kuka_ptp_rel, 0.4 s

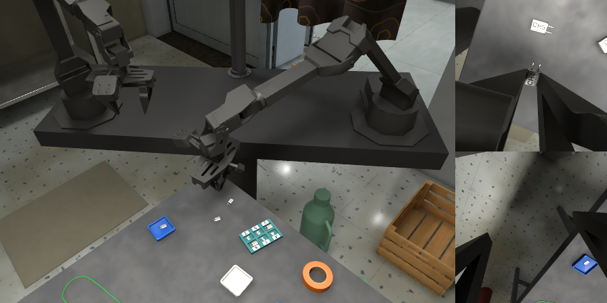R joints 53 -6 110 -1 76 48, 256 -217 190, 1 -1 -100, -9 100 -1, 66. L joints 56 45 61 5 73 -60, 356 8 46, -5 -7 -100, 91 -42 -1, 10. Camera 902 136 684, -72 -13 -68, -13 99 -5

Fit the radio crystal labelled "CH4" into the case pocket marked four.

L: PTP_REL {A1 -8.89, A2 -5.44, A3 7.57, A4 -2.76, A5 -1.27, A6 27.22}
L: GRIP(8.2)
